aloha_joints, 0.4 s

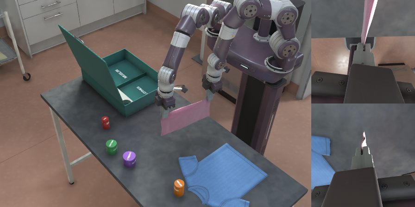R joints -18 73 -19 84 -2 40 30, 555 -31 169, 4 -1 -100, -18 -98 0, 2. L joints -32 15 48 104 20 11 3, 309 15 170, 0 -8 -100, -18 -98 7, 2. Torso joints 853. Base. Camera 1356 885 1317, -47 -58 -66, -77 64 0
[-0.566, 0.267, 0.838, 1.815, 0.341, 0.190, 0.052, 0.02, -0.319, 1.266, -0.326, 1.460, -0.032, 0.701, 0.526, 0.02, 0.853, 0.000, 0.000, 0.000]

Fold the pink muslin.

[-0.566, 0.267, 0.838, 1.815, 0.342, 0.190, 0.052, 0.02, -0.319, 1.266, -0.326, 1.460, -0.032, 0.701, 0.527, 0.02, 0.853, 0.000, 0.000, 0.000]
